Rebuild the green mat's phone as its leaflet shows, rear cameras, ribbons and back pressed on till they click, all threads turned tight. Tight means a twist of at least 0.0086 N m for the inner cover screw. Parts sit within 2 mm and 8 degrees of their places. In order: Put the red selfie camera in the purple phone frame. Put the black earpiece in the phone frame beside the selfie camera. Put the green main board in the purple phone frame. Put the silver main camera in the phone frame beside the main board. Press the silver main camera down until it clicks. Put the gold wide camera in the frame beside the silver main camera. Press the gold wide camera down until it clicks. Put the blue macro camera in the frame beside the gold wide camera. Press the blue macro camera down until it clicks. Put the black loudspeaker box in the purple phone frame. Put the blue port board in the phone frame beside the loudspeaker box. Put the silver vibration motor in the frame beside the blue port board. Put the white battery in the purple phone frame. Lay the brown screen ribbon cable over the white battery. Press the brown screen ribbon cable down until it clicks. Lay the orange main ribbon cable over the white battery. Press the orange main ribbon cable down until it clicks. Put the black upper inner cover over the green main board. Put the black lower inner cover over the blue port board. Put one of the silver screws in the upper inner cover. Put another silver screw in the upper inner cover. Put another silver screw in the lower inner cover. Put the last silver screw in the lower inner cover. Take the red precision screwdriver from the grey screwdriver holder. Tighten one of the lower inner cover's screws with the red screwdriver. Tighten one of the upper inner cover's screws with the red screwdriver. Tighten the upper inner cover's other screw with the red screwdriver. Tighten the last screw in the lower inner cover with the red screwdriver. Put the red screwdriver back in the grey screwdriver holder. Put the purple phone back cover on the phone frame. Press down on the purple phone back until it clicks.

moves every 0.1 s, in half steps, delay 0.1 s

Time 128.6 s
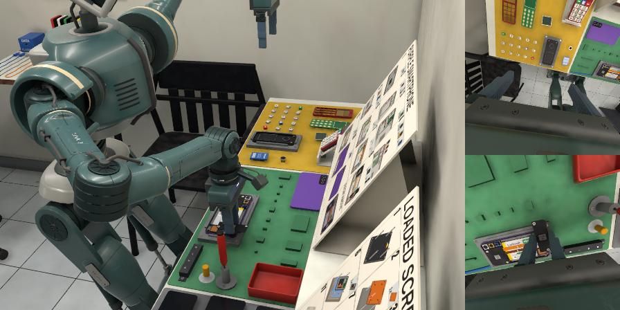C531 R483679472503600499470500405025e438609413 L514612592499600500471500404110e463562647

R481518516502498503500
R491516508501498502500
hold
hold
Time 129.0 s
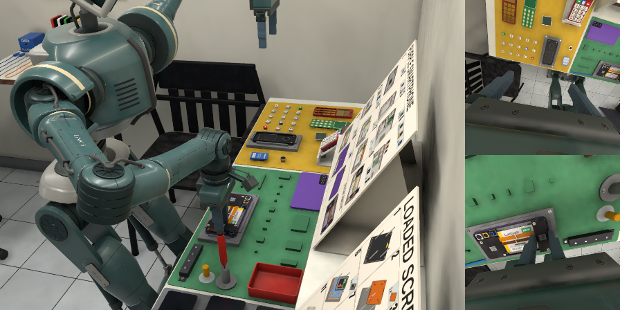C531 R478682476500600500471501404025e439611414 L514612592499600500471500404110e463562647

R500502500
hold
hold
hold
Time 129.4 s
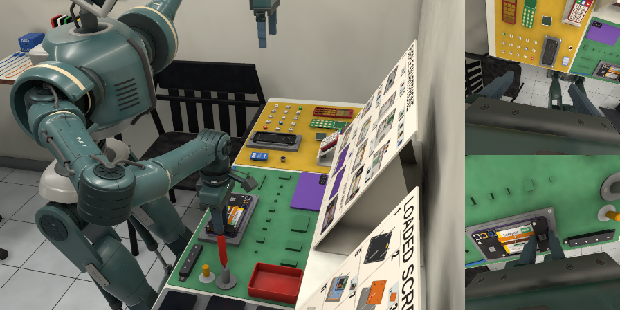C531 R478682476500600500471500404025e439612414 L514612592499600500471500404110e463562647

hold
R500502500499500498500
R501506502499500494500
R501508502
R500506500500498496500
hold
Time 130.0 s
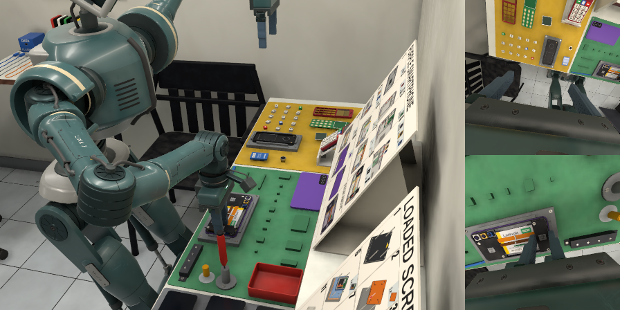C531 R478683476503600500471501404025e438612414 L514612592499600500471500404110e463562647

hold
hold
R500500500500500500504
hold
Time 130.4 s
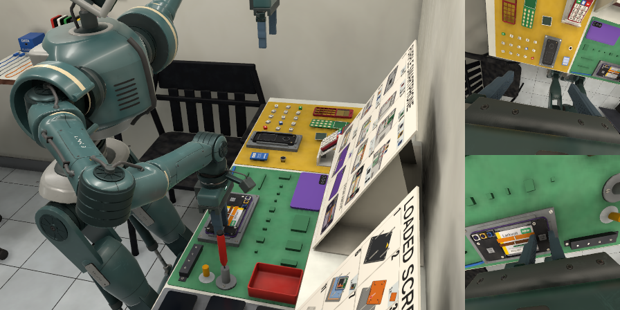C531 R478684476504600500471501404025e438612414 L514612592499600500471500404110e463562647

hold
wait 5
R498490497500500500483
R491482493
R476482479501500502500e474482483
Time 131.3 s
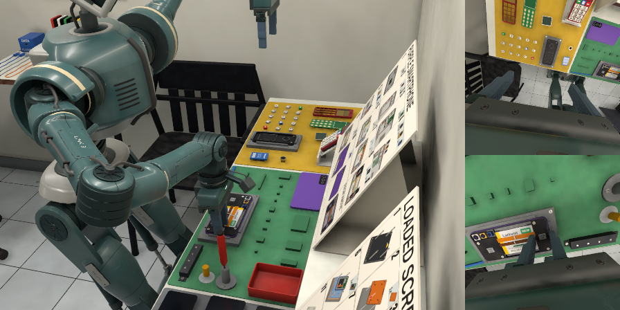C531 R478683476504600500471501404024e438612414 L514612592499600500471500404110e463562647

R460490464500502504500
R452494454500502504500
R450500455500502504500
R458504465500500504500
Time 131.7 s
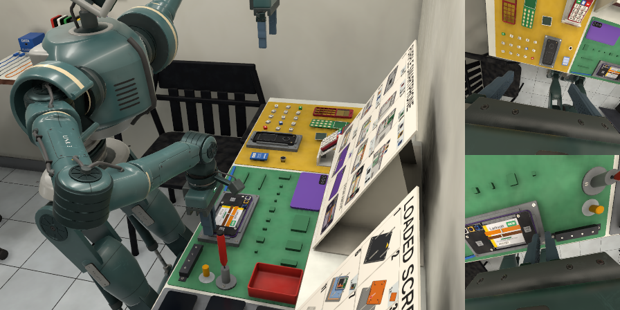C531 R470680469502600500470501404012e429609409 L514612592499600500471500404110e463562647

R467506473
R481508484
R489510490
R497508495
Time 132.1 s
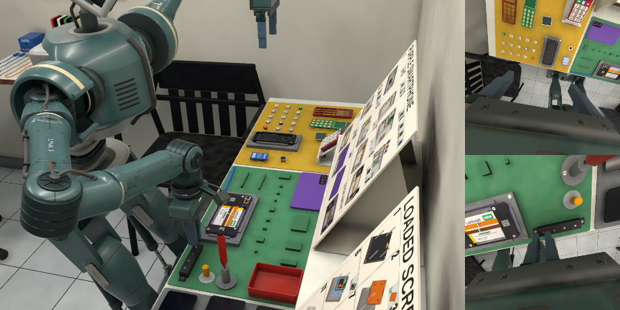C531 R463681464500600501470501404012e419609405 L514612592499600500471500404110e463562647

hold
hold
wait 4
R498494497
R496490489
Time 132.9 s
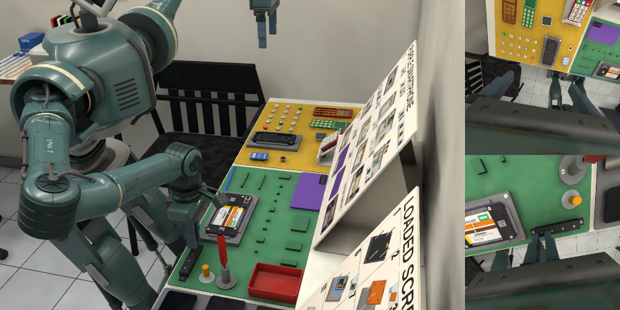C531 R463682463500600500470500404012e419609405 L514612592499600500471500404110e463562647

R491492473
R488498461501500502500
R488502461
R491504466
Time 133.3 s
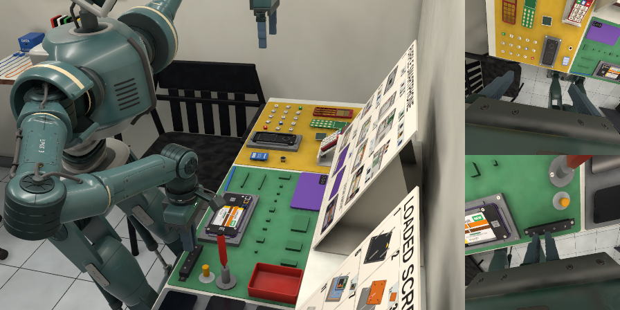C531 R461681458500600501470501404012e413608404 L514612592499600500471500404110e463562647

R494506478
R496508489
hold
hold
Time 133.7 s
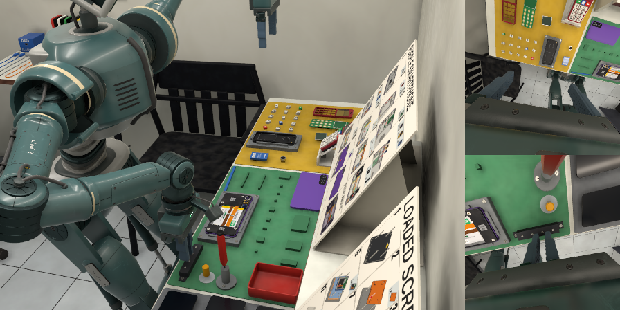C531 R459682453499600501471501404012e407608403 L514612592499600500471500404110e463562647

hold
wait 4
R500508500
R500514500
R500514500
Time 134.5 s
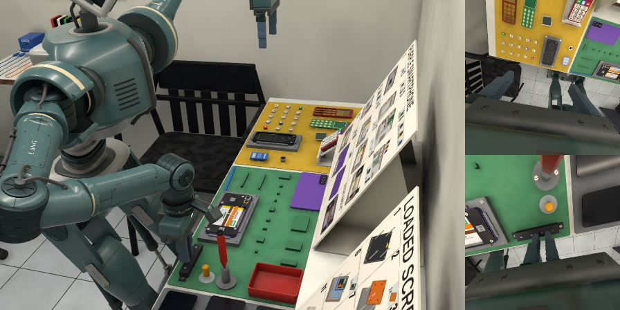C531 R459683453499600501470501404012e407608403 L514612592499600500471500404110e463562647

R500512500
hold
hold
hold
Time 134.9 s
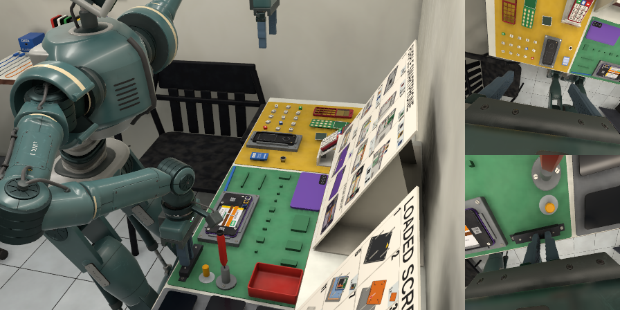C531 R459685453499600501470501404012e408609403 L514612592499600500471500404110e463562647

hold
hold
hold
hold
R500500500500500500488
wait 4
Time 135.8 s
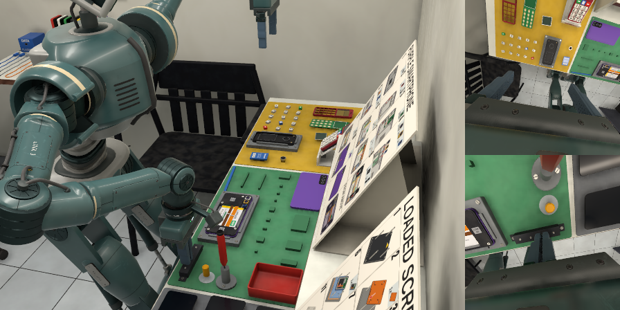C531 R459685453499600501470501404003e408609403 L514612592499600500471500404110e463562647

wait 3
R500488500
R502476503
R511470522
R523472542
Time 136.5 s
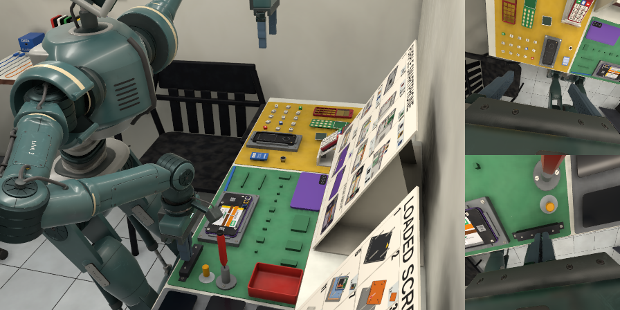C531 R459682453499600501470501405003e408609403 L514612592499600500471500404110e463562647

R536482567e583494518
R544494585
R548500592
R548500592
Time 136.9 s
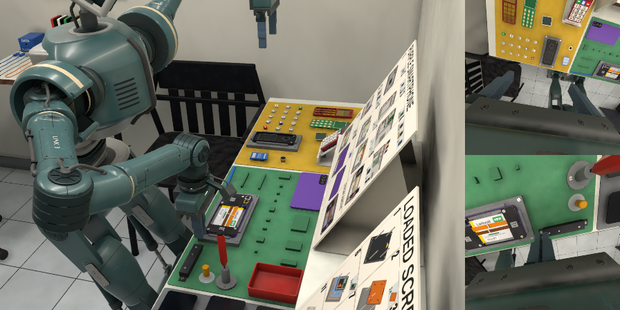C531 R468679468499600500470500404003e424608407 L514612592499600500471500404110e463562647

R549498594
R549498594
R545500592e583502569
R544500585502500499500
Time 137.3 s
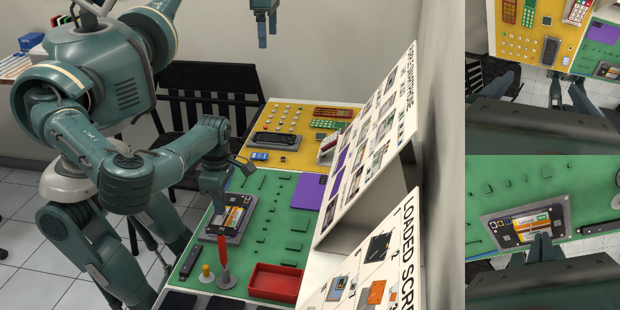C531 R478679488499600500470500404003e446611419 L514612592499600500471500404110e463562647

R541498576
R534500568
R527504554
R522508541
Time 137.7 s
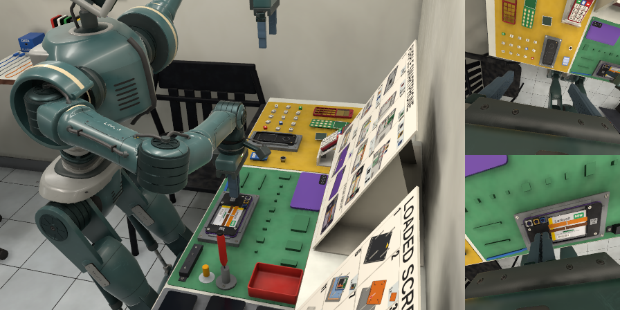C531 R487679503499600500470500404003e459611433 L514612592499600500471500404110e463562647

R513510525
R505512513
R502510503
hold
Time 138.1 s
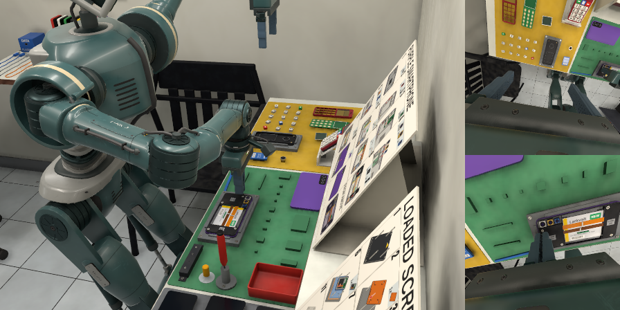C531 R489681508499600501470500405003e463613439 L514612592499600500471500404110e463562647

hold
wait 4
R501504497
R501510497
R501512497
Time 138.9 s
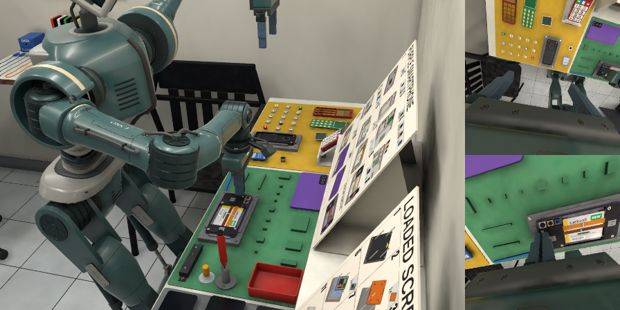C531 R489682508499600501470500404003e463614439 L514612592499600500471500404110e463562647

R502510499
R503508498
hold
hold
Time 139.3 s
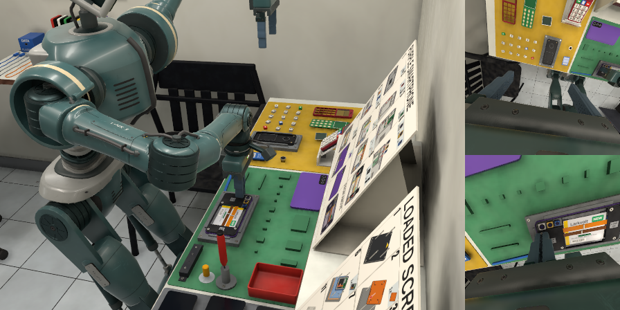C531 R489683507499600501471500404003e463615439 L514612592499600500471500404110e463562647

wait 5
R503504498
R503502498
hold
R500498500499500498500
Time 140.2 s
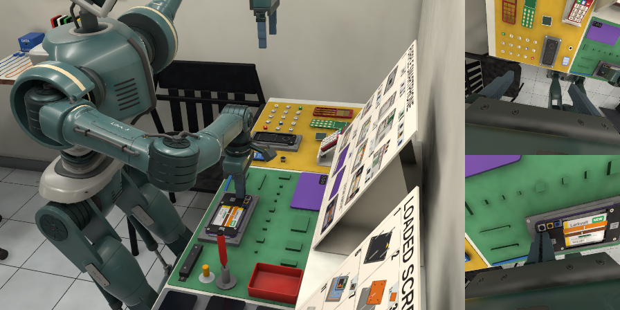C531 R490683507499600501470500404003e463615439 L514612592499600500471500404110e463562647

R501500502
hold
R498502501
hold
R499502498
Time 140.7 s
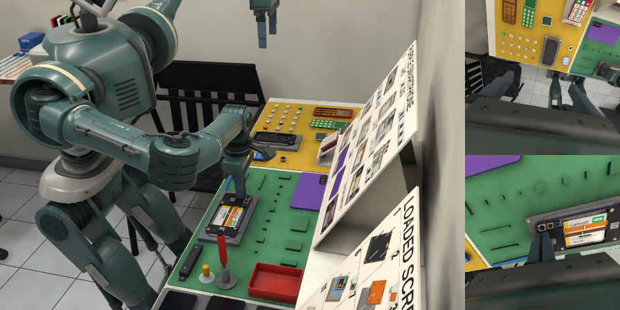C531 R490684507500600500470500404003e463615439 L514612592499600500471500404110e463562647

hold
R499502498
R501502497
R501504497
R502504499
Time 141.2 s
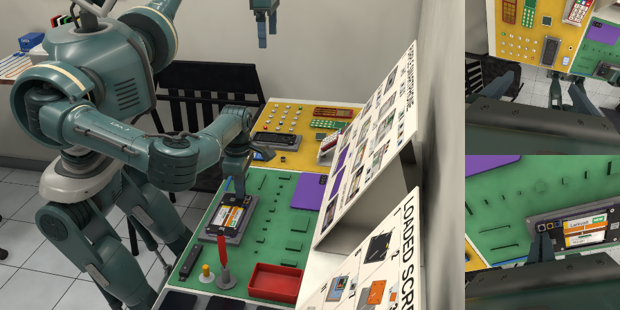C531 R490684507500600500471500404003e463615439 L514612592499600500471500404110e463562647

R503502501
hold
R501502502
hold
R498502501
hold
R500502500
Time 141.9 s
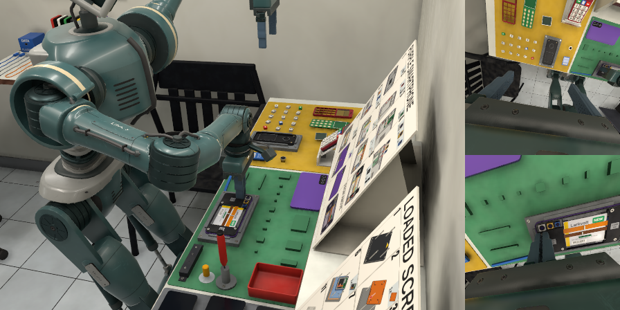C531 R490684507500600500470500404003e463615439 L514612592499600500471500404110e463562647

hold
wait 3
R502500499500500500510
R502500499500500500509
hold
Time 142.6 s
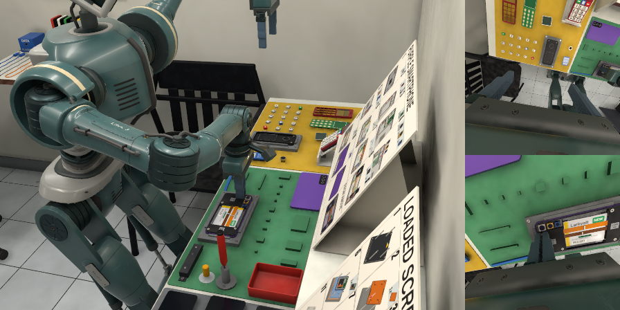C531 R490684507500600500471500404007e463615439 L514612592499600500471500404110e463562647

hold
hold
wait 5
R498488497
R496478489
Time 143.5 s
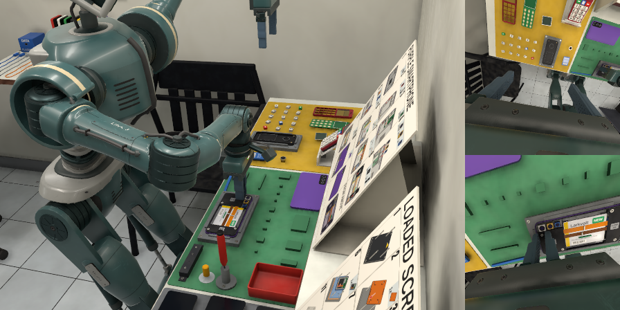C531 R490684507500600500471500404012e463615439 L514612592499600500471500404110e463562647

R485480467
R472488442
R462494420
R456498407
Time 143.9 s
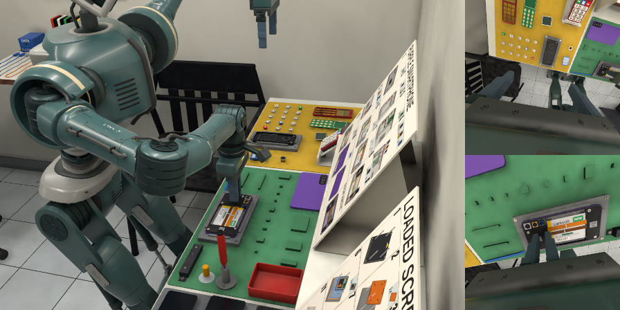C531 R486680498500600500470500404012e459612433 L514612592499600500471500404110e463562647

R453500402
R454502404
R455502406
R454502404
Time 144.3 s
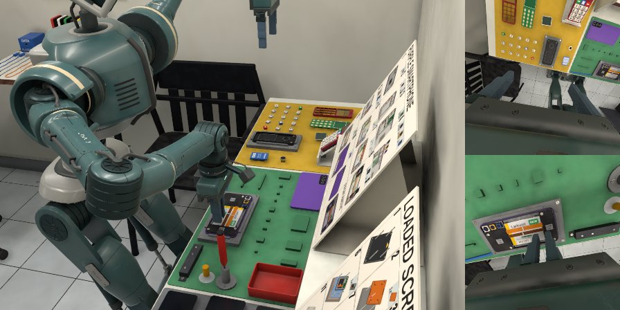C531 R475680478500600501470501404012e442610416 L514612592499600500471500404110e463562647

R452500405
R454500407
R460500417
R467502429498500501500
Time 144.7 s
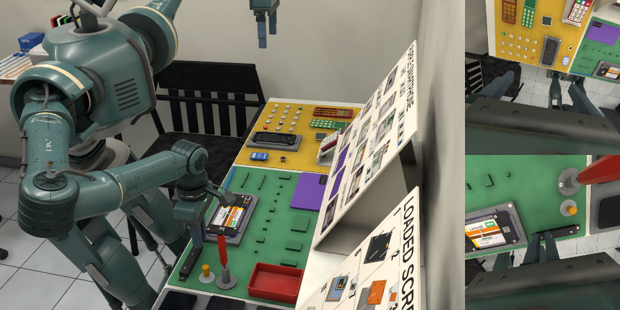C531 R465680459500600501470501404012e419609405 L514612592499600500471500404110e463562647

R472504442
R479506457
R486510473
R495514487
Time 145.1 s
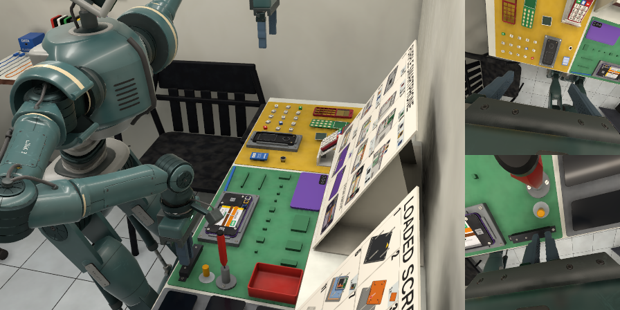C531 R459681448500600501470501404012e404608402 L514612592499600500471500404110e463562647

R498510497
hold
R500500500
hold
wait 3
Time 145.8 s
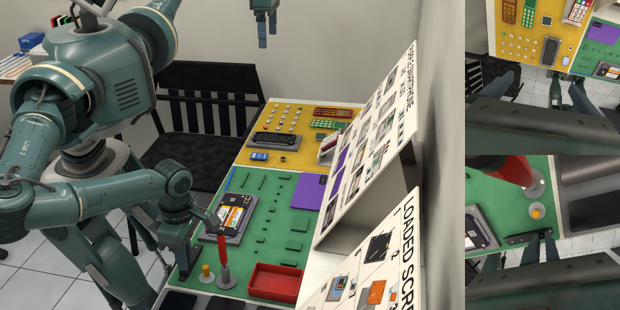C531 R459682447500600500470500404012e402608402 L514612592499600500471500404110e463562647

R498506501
R498514504e507496500
R499514503501500502500
R500510500
R498506501
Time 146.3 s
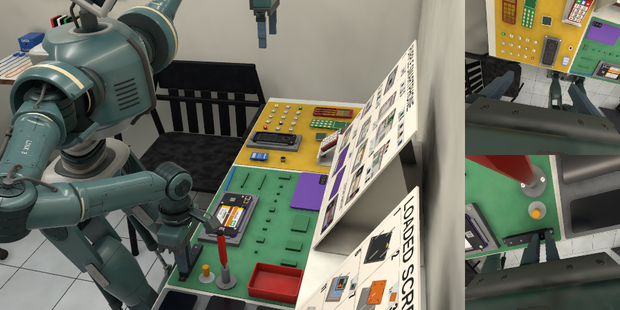C531 R459684447499600501470500404012e403608402 L514612592499600500471500404110e463562647

hold
hold
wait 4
R500500500500500500488
hold
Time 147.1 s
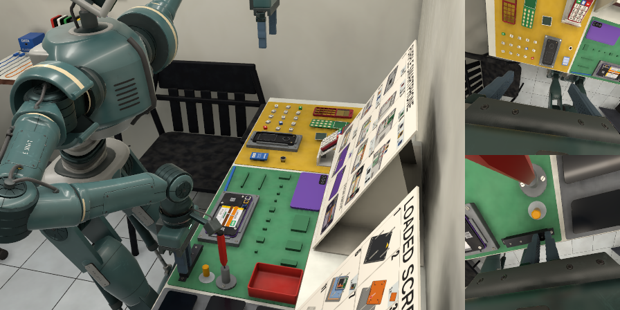C531 R459685447499600501470501404012e404608402 L514612592499600500471500404110e463562647

hold
hold
hold
hold
R500488500
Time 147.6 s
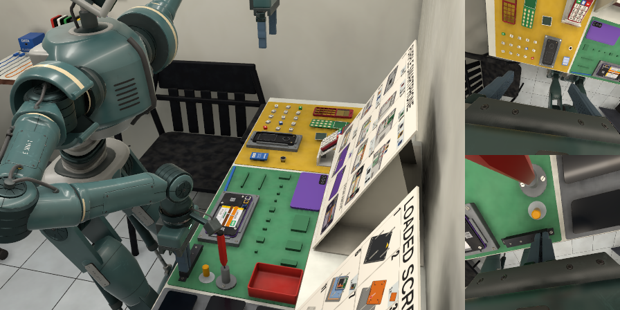C531 R459685447499600501470500404003e404608402 L514612592499600500471500404110e463562647

R503474505
R510468529
R518472557
R527484584
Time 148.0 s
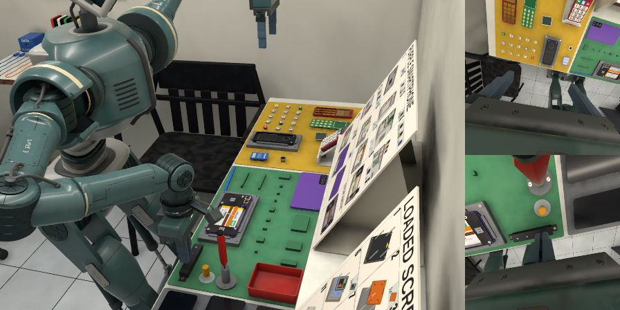C531 R460680451499600501470501404003e405607402 L514612592499600500471500404110e463562647

R532496600
R533500606
R534500608e617506551
R534500608503500501500
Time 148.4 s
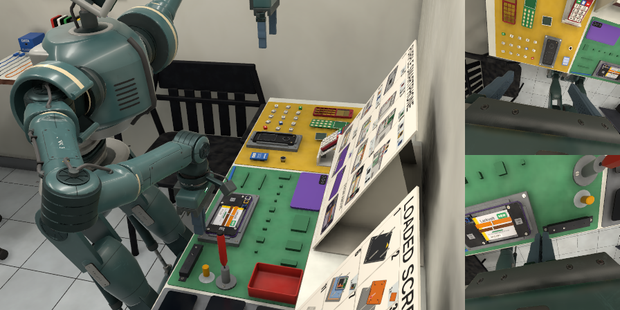C531 R467679472499600500470500404003e427609408 L514612592499600500471500404110e463562647

R535498605
R530498596
R524500583
R520504565
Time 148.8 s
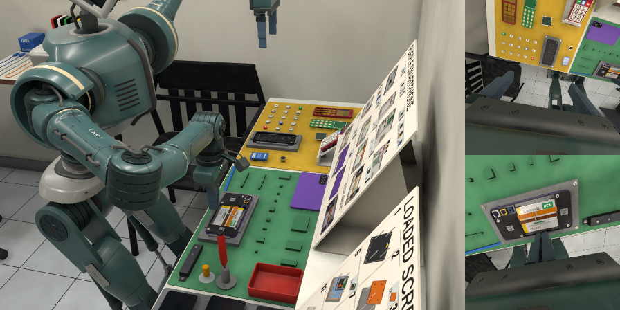C531 R474679493498600501471500404003e449611422 L514612592499600500471500404110e463562646

R516506551
R511510531
R506514515
hold
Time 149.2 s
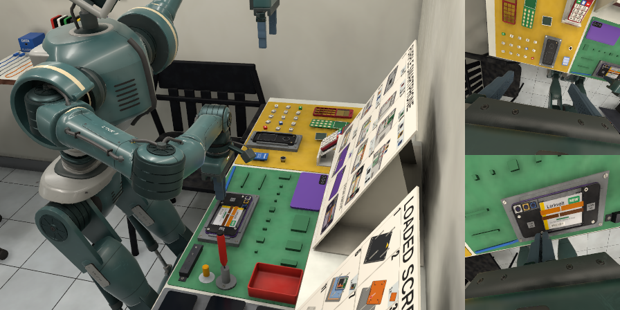C531 R477680502498600501471500404003e457613431 L514612592499600500471500404110e462562646

hold
hold
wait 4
R500506500
R499510498499500498500
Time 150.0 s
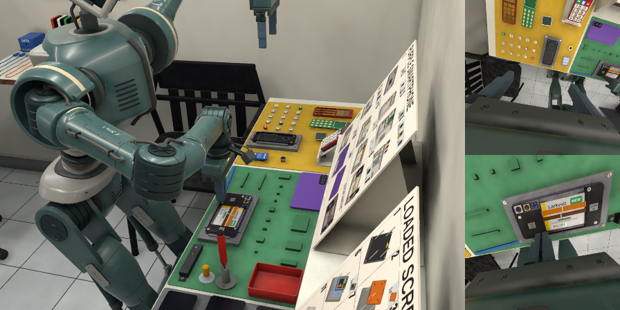C531 R478681502499600501471501404003e458614431 L514612592499600500471500404110e463562646

R499512498
R502510499499500498500
R502508499
R502508499499500498500
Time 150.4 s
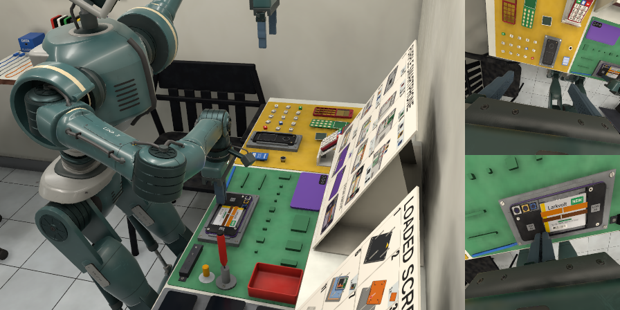C531 R477683502499600500471500404003e457615431 L514612592499600500471500404110e463562646

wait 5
R502506499
R501504497
R502502499
hold
